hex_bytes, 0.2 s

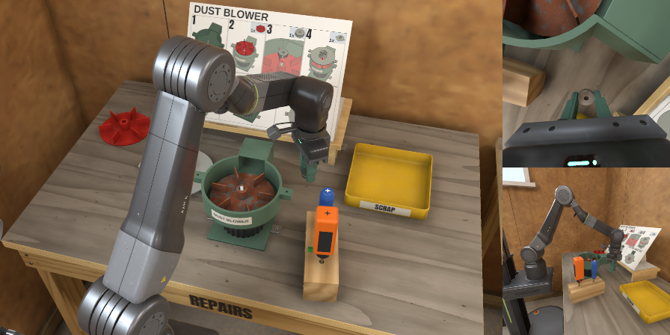R 112 911 902, 0 100 -1, -32 0 95, 28. Base. Camera 997, -2 70 71, 100 3 0

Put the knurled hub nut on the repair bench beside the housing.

7C38079E080380788AFFF800800800
